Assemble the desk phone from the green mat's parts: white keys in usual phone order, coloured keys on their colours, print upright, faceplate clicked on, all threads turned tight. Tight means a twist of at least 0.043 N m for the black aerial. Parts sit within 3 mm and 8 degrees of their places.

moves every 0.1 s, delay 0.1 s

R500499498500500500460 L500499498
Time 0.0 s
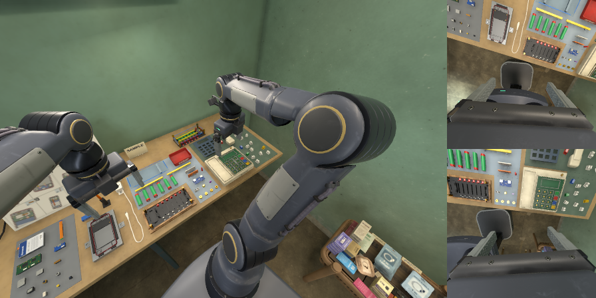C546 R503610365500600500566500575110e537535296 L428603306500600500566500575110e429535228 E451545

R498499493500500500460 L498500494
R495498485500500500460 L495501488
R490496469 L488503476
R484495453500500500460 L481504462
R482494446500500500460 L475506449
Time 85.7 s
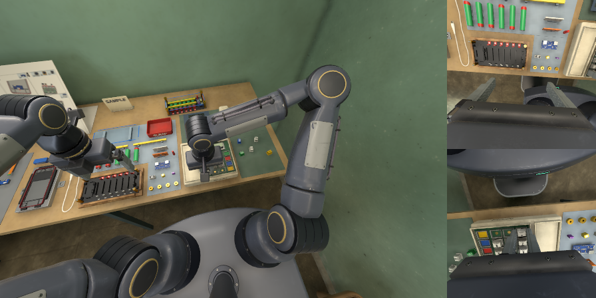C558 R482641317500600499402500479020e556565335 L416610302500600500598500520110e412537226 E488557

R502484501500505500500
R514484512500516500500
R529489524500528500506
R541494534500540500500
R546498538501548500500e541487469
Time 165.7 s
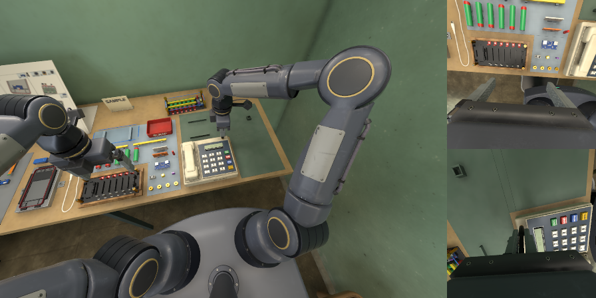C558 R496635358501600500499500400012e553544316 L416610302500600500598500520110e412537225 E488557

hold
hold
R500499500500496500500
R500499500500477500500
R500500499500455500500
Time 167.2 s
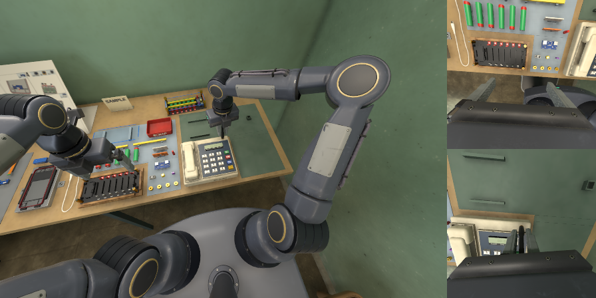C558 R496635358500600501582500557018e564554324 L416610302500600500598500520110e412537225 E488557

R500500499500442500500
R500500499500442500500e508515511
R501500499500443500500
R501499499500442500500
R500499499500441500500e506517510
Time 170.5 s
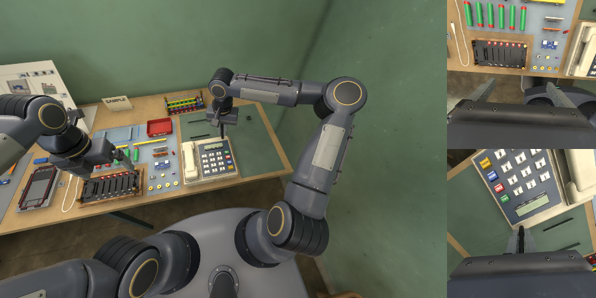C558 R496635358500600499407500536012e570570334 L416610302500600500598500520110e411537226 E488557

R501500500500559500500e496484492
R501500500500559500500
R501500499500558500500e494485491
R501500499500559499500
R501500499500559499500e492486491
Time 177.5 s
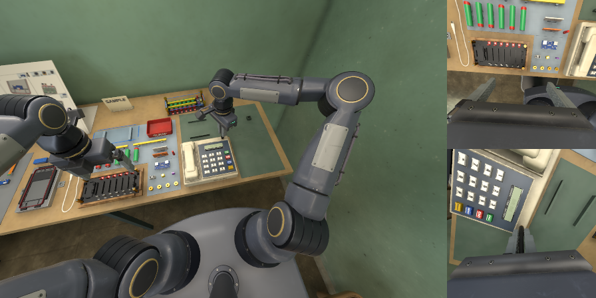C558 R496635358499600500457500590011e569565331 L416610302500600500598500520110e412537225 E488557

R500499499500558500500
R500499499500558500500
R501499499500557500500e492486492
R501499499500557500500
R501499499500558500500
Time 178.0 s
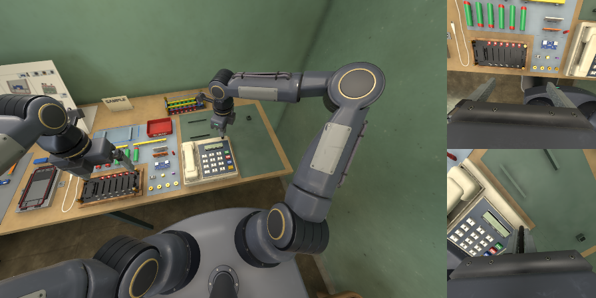C558 R496635358499600501557500582011e566557326 L416610302500600500598500520110e412537225 E488557

R501499499500558500500e491489492
R501499499500558500500
R501499499500559500500
R500499499500558500500
R501499499500559500500e491491493
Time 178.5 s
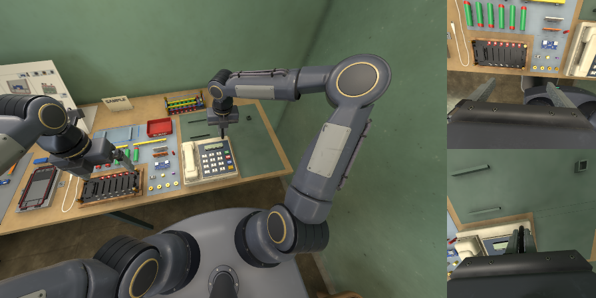C558 R496635358500600501600500491011e560550321 L416610302500600500598500520110e412537225 E488557

R501499499500558500500
R500499499500559500500
R500499499500559500500
R500499499500558500500e491493494
R501499500500556500500
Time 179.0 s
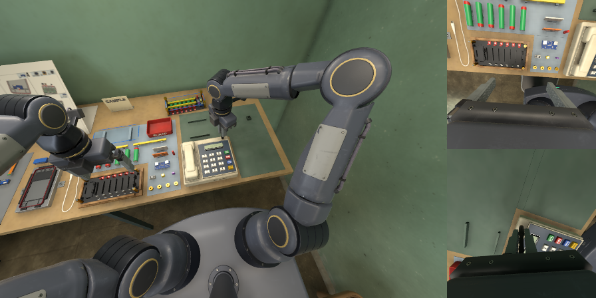C558 R496635358501600500541500409012e555546318 L416610302500600500598500520110e412537225 E488557

R501499500500544500500
R501499499500531500500
R500499499500516500500
hold
hold
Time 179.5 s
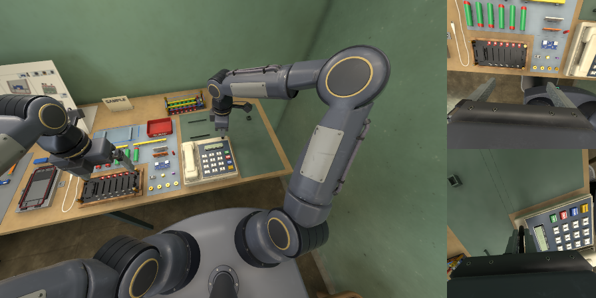C558 R496635358501600500495500400012e553544316 L416610302500600500598500520110e412537225 E488557

R500499499500500500510
hold
hold
hold
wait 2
R501498499500500500523
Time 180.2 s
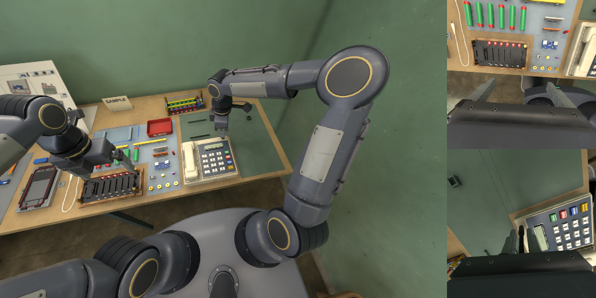C558 R496635358501600500494500400022e553544316 L416610302500600500598500520110e412537225 E488557

R501490499
R501479500
R500463499
R501451499e507492485
R506445498e509492483
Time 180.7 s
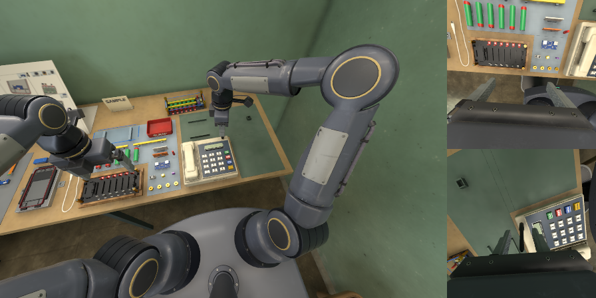C558 R496624358501600500495500400045e555541311 L416610302500600500598500520110e412537225 E488557

R515448496e512491480
R533465491
R549483487
R551495486
R545497488
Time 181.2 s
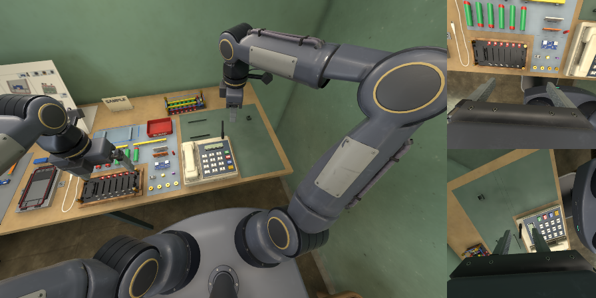C558 R511606355501600500495500400045e565536296 L416610302500600500598500520110e412537225 E488557

R531498492
R520498494
R510499497
hold
hold
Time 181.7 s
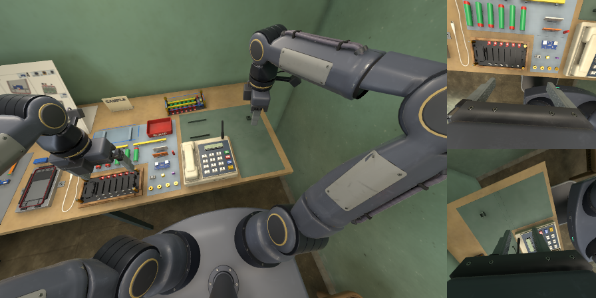C558 R523605352501600500494500400045e568534289 L416610302500600500598500520110e411537226 E488557

hold
hold
hold
hold
hold
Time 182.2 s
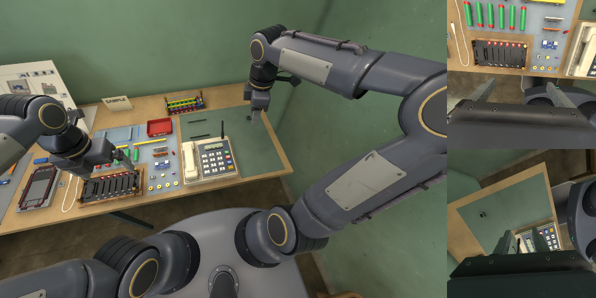C558 R523605352501600499494500400045e568534289 L416610302500600500598500520110e411537226 E488557

hold
hold
hold
hold
hold
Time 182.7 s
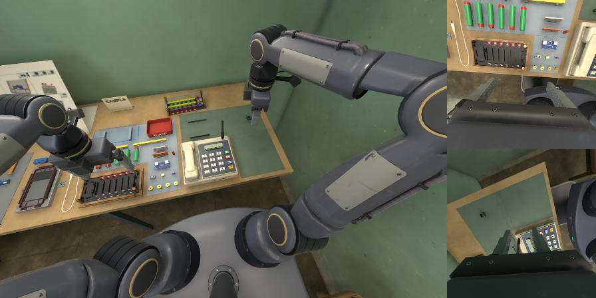C558 R523605352501600499494500400045e568534289 L416610302500600500598500520110e411537226 E488557

done
